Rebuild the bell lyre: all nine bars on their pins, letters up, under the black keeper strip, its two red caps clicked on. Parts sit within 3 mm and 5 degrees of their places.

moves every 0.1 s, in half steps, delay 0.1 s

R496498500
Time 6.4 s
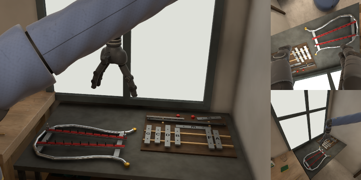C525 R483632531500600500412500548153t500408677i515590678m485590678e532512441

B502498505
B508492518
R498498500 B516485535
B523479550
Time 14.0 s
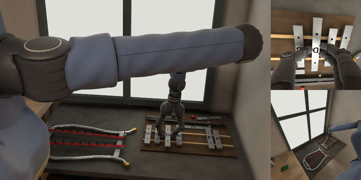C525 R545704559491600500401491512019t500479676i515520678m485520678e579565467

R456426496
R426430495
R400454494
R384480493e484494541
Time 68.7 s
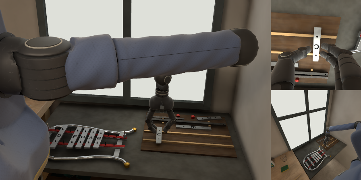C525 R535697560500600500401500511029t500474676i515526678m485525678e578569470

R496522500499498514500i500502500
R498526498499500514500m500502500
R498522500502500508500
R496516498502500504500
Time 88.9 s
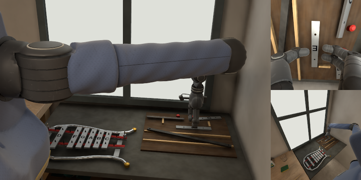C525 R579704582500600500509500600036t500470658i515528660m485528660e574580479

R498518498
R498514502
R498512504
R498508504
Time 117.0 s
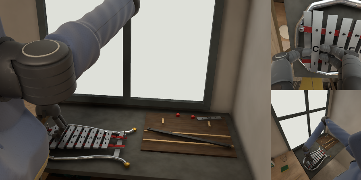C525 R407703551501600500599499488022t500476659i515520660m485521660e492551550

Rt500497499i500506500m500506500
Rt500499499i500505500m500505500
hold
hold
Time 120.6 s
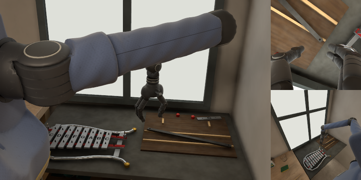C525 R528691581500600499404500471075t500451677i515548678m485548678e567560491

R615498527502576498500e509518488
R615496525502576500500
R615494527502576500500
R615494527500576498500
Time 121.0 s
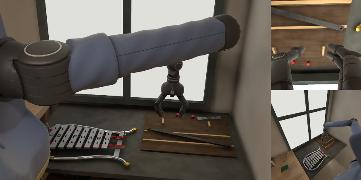C525 R550691587500600500402500520075t500451677i515548678m485548678e569563488

R615498529500576498500e485514527
R613496529500574498500e485512529
R615494529502574498500e480522535
R613496527502574498500e474532543
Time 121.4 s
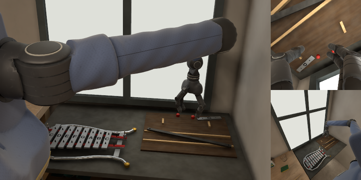C525 R578691594499600500432500574075t500451677i515548678m485548678e568566491

R607498525500572498500e463536558
R595504522500564498500
R575508521500552498500
R548516512500534496500
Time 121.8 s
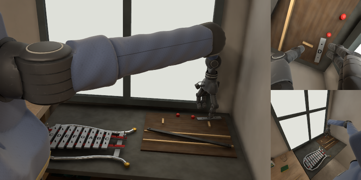C525 R598692599499600500471500596075t500451677i515548678m485548678e562572500

R524518505502518496500
R508510500
hold
hold
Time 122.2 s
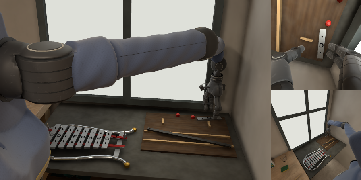C525 R606696601500600501488499599075t500451677i515548678m485548678e558577505

hold
hold
hold
hold
R496514496498500500500
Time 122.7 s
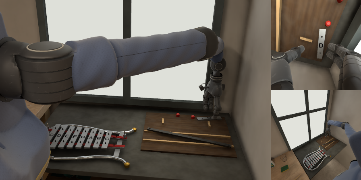C525 R606696601500600501488499599075t500451677i515548678m485548678e558577505

R498530494
R496536496498500500500
R498526496
R496520496
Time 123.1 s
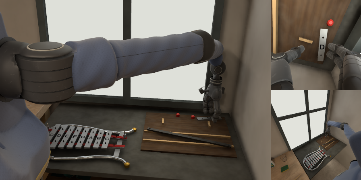C525 R606701601500600499488501599075t500451677i515548678m485548678e556581508

R496512492
R497504482
R501498472
R502496466
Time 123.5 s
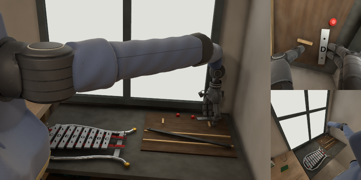C525 R606705600500600499488501599075t500451677i515548678m485548678e556583507

R499496468
R499490478
R496482494
R495470512
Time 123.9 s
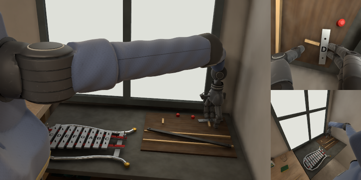C525 R607705594500600500488500599075t500451677i515548678m485548678e562581500

R493462524
R493464528
R491472524
R493484514
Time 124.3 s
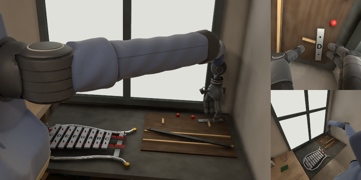C525 R606699599500600500488500599075t500451677i515548678m485548678e559579504

hold
hold
hold
hold
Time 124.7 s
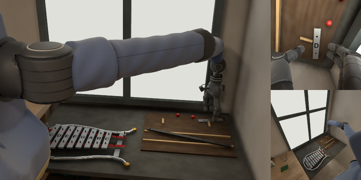C525 R606697601500600499488501599075t500451677i515548678m485548678e557579507

R502504498506500498500t500507492i500492491m500492491
R506512500510500498500t500511487i500488485m500488485
R508514496510500498500t500512484i500487484m500487484
R502512498t500511489i500489490m500489490e498516504
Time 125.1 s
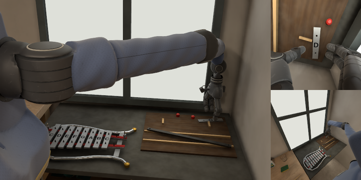C525 R607699601501600503488497599061t500457670i515540670m485540670e559579504

R498506498t500507494i500497496m500497496e489514516
Ri500497499m500497499e485510517
Rt500502499i500497499m500497499
Rt500500502i500498499m500498499
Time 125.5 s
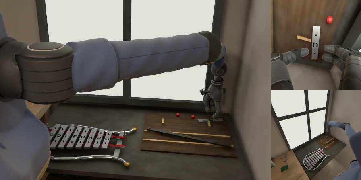C525 R608701601501600505488495599041t500469659i515532661m485531661e560580502

Rt500497504i500495498m500494498
Rt500501500i500499500m500499500
Rt500502498
hold
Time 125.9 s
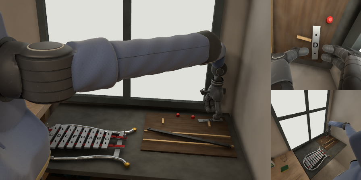C525 R608701601501600505488495599038t500467661i515528659m485527659e560579502

R496498496
R496514496498500500500
R496528496494500502500
R496534498
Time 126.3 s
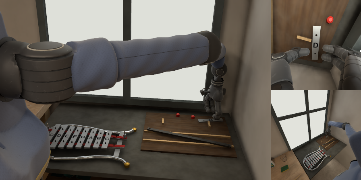C525 R608702601501600505488495599036t500470659i515528660m485528660e560580503

R496528498496500500500
R498522494
R496516496
R496508496
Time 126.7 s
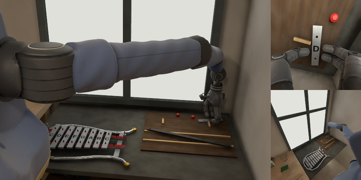C525 R608709601500600502488498599036t500470659i515528660m485528660e555586509

hold
hold
hold
Rt500507500i500492500m500492500
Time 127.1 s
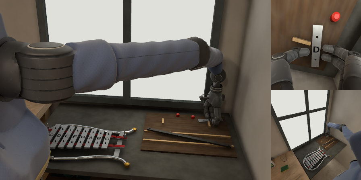C525 R608710601500600501488499599036t500470658i515529660m485528660e554587510

Rt500511500i500488500m500488500
Ri500488500m500488500
Rt500508501i500494500m500495500
Rt500498499i500499499m500499499
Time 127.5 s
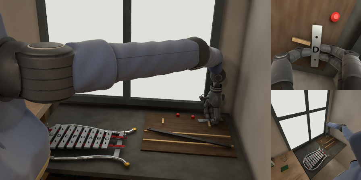C525 R608710602500600501488499599020t500477659i515520661m485520661e553587510

R496500494t500503496i500495496m500495496
Rt500508493i500490494m500490494
Rt500511494i500490495m500490495
Rt500512495i500489496m500488496
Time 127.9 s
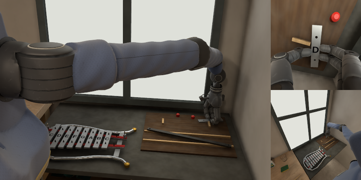C525 R608711601500600501488499599019t500477657i515519659m485519659e553587510

R496492496i500489496
R496488496t500513495i500489496
R496484496t500513493m500489495
R494476494
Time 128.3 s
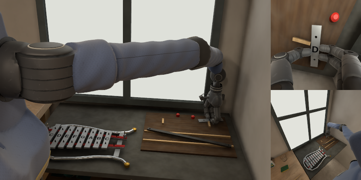C525 R608710601500600501488499599018t500477658i515517659m485517660e554587509

R494462494500502500500
R483444487500508500500
R461428478500516502500
R439434467502524502500
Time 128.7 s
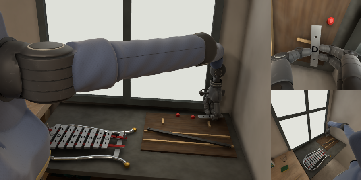C525 R607703601500600502490498599018t500477659i515517659m485517660e558582505

R426458463506528500500
R420478458510532498500
R412490456514534499500
R406494456516536499500
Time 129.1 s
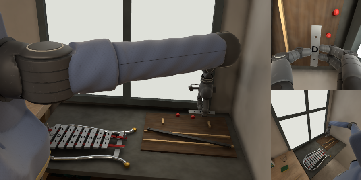C525 R591694593503600507513493599018t500477659i515517659m485517660e571576486

R400496451520540499500
R394496449520542503500
R390498445520542507500
R390500447518542509500
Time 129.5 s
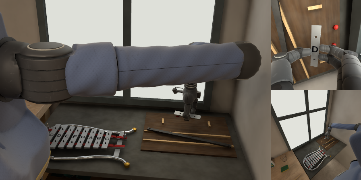C525 R570693583508598519540479589018t500477659i515517659m485517660e580578465

R392500447516542511500
R392500447515542513500e510508460
R392498447515540515500e510504462
R390500445513540517500
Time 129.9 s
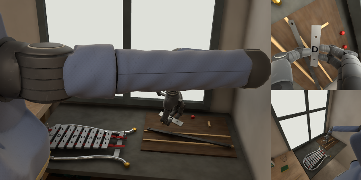C525 R551693574509596528564473572018t500477659i515517659m485517660e583580454

R414500458509532514500e503522480
R447498478506518510500e501532484
R476498491502508506500e501542482
R486498491500504504500e501546480
